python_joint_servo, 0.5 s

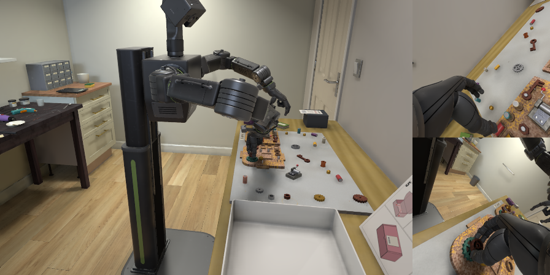R joints 94 44 -115 119 110 -40 -48, 362 -59 872, 0 0 -100, -29 96 0, 20, tips 12 20 105, 21 52 105, 5 54 105, -9 36 47, -18 35 43. L joints 110 76 -117 124 62 -53 49, 481 280 948, 0 0 -100, -99 17 0, 58, tips 13 -4 105, 20 -75 106, 5 -75 106, -8 -33 55, -18 -33 49. Torso joints 693. Base. Camera 348 -1101 1314, -15 93 -35, 99 16 0
right.servo_j([1.641, 0.768, -2.008, 2.084, 1.917, -0.698, -0.836])
right.gripper.move(0.020)
right.move_thumb(0.012, 0.020, 0.105)
right.move_index(0.021, 0.052, 0.105)
right.move_middle(0.005, 0.054, 0.105)
right.move_ring(-0.009, 0.036, 0.047)
right.move_little(-0.018, 0.035, 0.043)
left.servo_j([1.915, 1.318, -2.047, 2.165, 1.086, -0.926, 0.850])
left.gripper.move(0.058)
left.move_thumb(0.013, -0.004, 0.105)
left.move_index(0.020, -0.075, 0.106)
left.move_middle(0.005, -0.075, 0.106)
left.move_ring(-0.008, -0.033, 0.055)
left.move_little(-0.018, -0.033, 0.049)
torso.move(0.693)
base.move(0.000, 0.000, 0.000)

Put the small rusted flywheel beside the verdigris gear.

right.servo_j([1.614, 0.759, -2.016, 2.068, 1.899, -0.682, -0.845])
right.gripper.move(0.005)
right.move_thumb(0.013, 0.030, 0.103)
right.move_index(0.019, 0.048, 0.104)
right.move_middle(0.005, 0.049, 0.104)
left.servo_j([1.914, 1.317, -2.047, 2.164, 1.087, -0.925, 0.850])
left.move_index(0.021, -0.075, 0.105)
left.move_ring(-0.008, -0.034, 0.055)
